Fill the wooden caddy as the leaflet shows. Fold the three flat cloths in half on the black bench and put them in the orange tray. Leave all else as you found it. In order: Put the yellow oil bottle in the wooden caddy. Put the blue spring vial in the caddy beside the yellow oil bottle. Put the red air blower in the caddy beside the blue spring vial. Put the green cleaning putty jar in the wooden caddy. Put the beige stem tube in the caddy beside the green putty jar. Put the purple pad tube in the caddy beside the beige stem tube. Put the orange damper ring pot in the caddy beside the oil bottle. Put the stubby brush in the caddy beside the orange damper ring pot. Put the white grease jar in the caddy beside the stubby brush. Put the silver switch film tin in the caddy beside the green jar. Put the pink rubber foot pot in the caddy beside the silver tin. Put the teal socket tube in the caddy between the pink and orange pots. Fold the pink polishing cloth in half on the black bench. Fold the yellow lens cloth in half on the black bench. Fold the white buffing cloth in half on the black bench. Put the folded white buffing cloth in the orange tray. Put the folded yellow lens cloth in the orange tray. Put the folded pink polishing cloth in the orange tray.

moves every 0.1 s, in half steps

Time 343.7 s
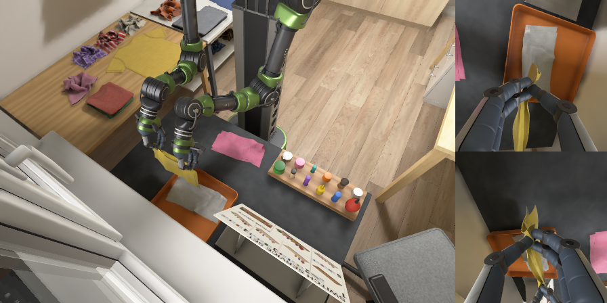C559 R416708384500598480563516576000t500495646i512509647m488507647e451687485 L452708359502598478453482414000t500503646i512492648m488493646e527687430

R522498428496496502500 L525500428494496501500
R522500428 L522500428
R522498428494496501500 L522500428496498499500
R522500428 L522500428496498499500
R522500428494496501500 L524500429494498501500
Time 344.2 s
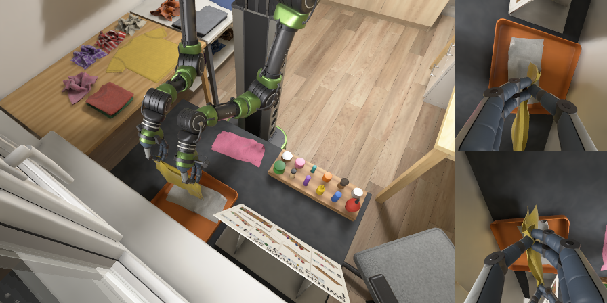C559 R421708368499597477561518577000t500495646i512509647m488507647e450684475 L456709343503597476454480413000t500503646i512492648m488493646e525685425

R521500427 L524500429494498501500
R520500428496496502500 L522502428494498501500
R517500429496496502500 L518502427494498501500
R510504428 L511506429496498499500
R503508430 L504508431
